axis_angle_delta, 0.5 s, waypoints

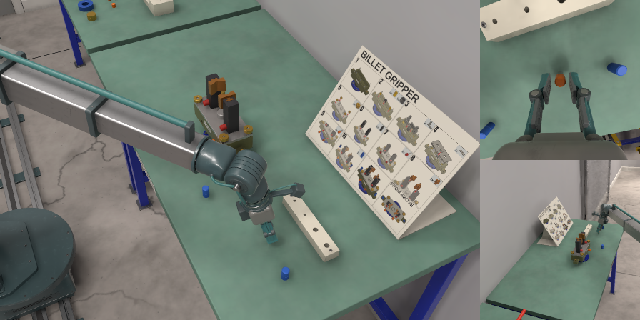R 656 -738 48, 25 -7 -97, -26 -97 0, 30. Base. Camera 273 -1321 1027, 32 61 -73, 89 -46 0

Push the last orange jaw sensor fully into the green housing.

position: 0.0 0.0 0.0; rotation: -0.75 -0.22 -0.63 0.2; gripper: 0.9
base: 0.0 0.1 0.0
